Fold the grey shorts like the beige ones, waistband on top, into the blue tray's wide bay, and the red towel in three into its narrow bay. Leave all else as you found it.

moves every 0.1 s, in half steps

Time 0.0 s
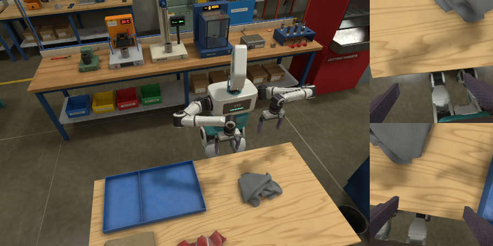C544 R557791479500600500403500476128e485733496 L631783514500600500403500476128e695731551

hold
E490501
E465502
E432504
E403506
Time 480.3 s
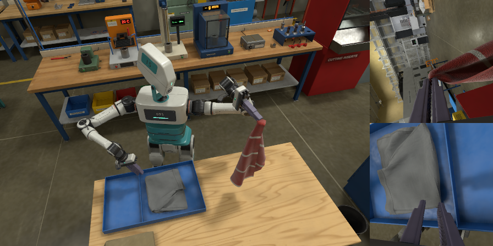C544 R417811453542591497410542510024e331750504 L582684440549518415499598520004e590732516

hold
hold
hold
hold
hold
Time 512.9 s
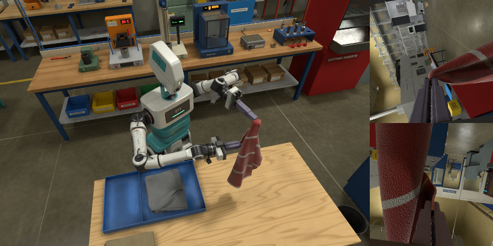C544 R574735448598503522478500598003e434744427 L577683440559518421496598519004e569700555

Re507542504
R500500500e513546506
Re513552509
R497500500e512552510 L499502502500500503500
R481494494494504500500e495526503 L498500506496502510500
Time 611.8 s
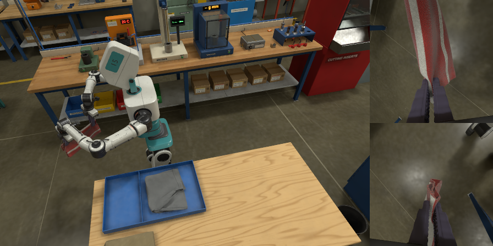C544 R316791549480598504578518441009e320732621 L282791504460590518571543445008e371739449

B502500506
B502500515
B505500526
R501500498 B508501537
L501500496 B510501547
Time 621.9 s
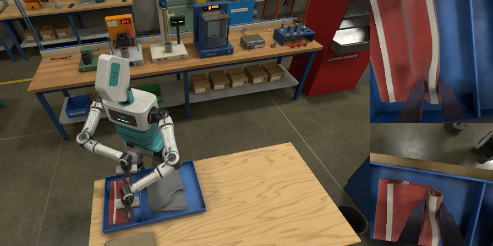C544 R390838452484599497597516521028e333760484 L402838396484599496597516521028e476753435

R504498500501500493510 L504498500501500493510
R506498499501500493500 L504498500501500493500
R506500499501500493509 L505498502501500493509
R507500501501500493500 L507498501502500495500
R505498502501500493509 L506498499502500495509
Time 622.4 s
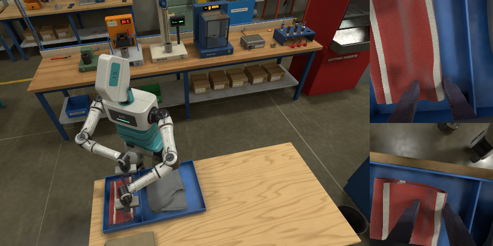C544 R392838452491600498597509521047e330761485 L403838397490600498597510521047e473753435

R505498502501500493500 L504500500501500493500
R507500501501502493500 L505500502501500493500
R504500500
R500500500502500499500
hold
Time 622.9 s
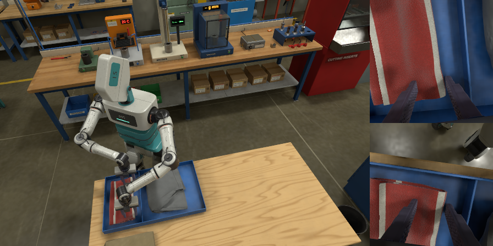C544 R393838452495600499598505520056e329762486 L405838397495600499598506521056e471752434

hold
R497476499498500501500 L498476501501502502500
R497454499499500503500 L496454500500502504500
R493450499499500503500 L493450499499500507500
R491458500499498503496 L490460498497500508496
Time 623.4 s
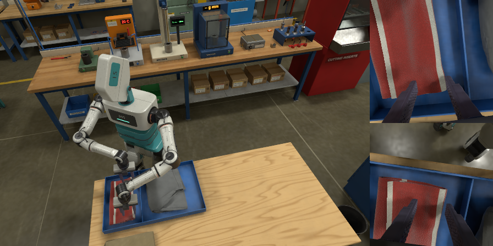C544 R392830452494600498598506520056e328758485 L404830397491600498598509520056e474750435

R483468497 L485468496497500508500
R479472496499500503492 L477470493497500508492
R469474499 L470474491497500508500
R462476497500500500496 L462476488497500508496e482488495
R454480494500500500500 L454480485497500508500
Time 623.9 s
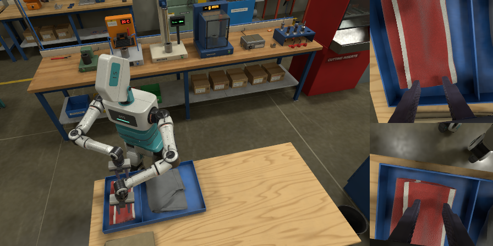C544 R385822451493600497598508521044e322754486 L397822395484599495597517520044e473747434

R446482496501500502496 L449484483497500508496
R439488496 L444488481497500508500
R439494496 L444494481497500508500
R461496495498500501500 L462498488
L487500495
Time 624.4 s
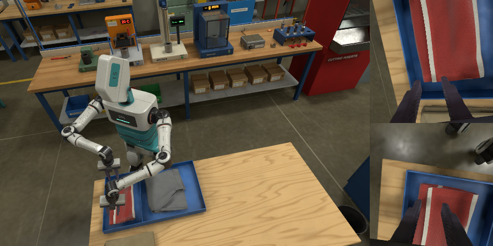C544 R371819450492600497597508521040e311752490 L383820390478597493595523519040e463747433

hold
hold
R500516489503500497500 L499514507501500493500
R501532482503500492500 L497528517504498485500
R502538479502500490500 L494534520505498481500
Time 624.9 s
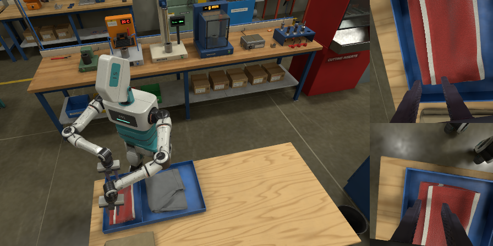C544 R371823448495600498598506521040e311754490 L383823392483598494596518520040e459748433

R502534479503500492497 L495532519505500481497
R503530483503500492500 L497530517506500480500
R503528488502500490500 L497528512507500482500
R500526491502502490500 L497526508505500482500
R499524494501502493500 L498524505504500485500
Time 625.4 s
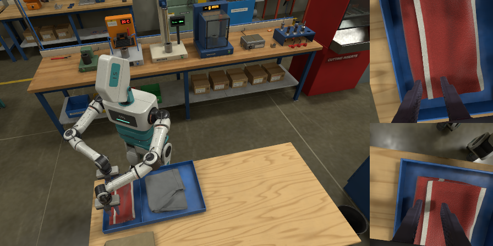C544 R371831444503600501598497520037e312759491 L382831396501600500598499521037e445751434

R501520497500500496500 L499520503
R500520500 L500518500499500498500
R500518500 L502518499e494504501
R500516500 L500518500e494502501
R503514501 L499516498
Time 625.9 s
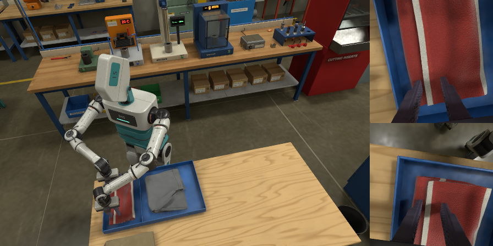C544 R371836444505600501598495520037e312761492 L382836396505600501598495521037e441752435

R503514501 L500514500
R500510500 L500510500
R500510500 L500508500
hold
L500502500
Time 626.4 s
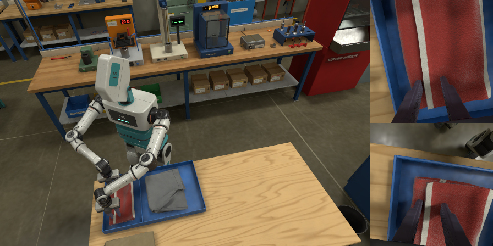C544 R372839444505600501598495520037e312763492 L382839396504600500598496521037e440754435

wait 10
R499502498500500500494 L500502500500500500493
hold
R500502500500500500494
L500500500500500500504
hold
R500500500500500500496 L499500498500500500497
hold
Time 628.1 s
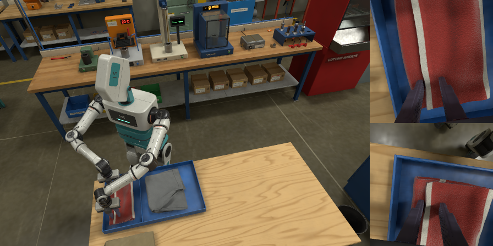C544 R372839444505600501598495520031e312763492 L382839396504600500598496521031e440754435

R500502500500500500496 L500502500500500500496
hold
hold
hold
R500500500500500500494 L500500500500500500495
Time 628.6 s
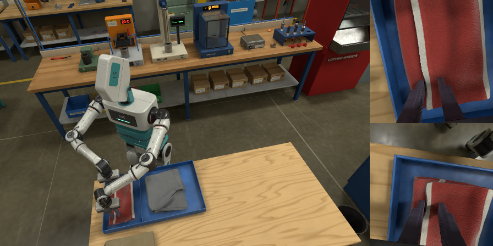C544 R372839444505600501598495520027e312763492 L382839396504600500598496521022e440754435

hold
hold
hold
hold
hold
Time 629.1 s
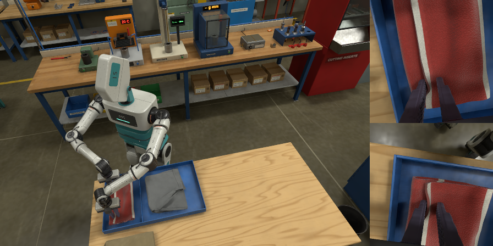C544 R372839444505600501598495520021e312763492 L382839396505600500598496521022e440754435

R498502501500500500497 L500502500500500500495
R498502501500500500497
hold
hold
hold
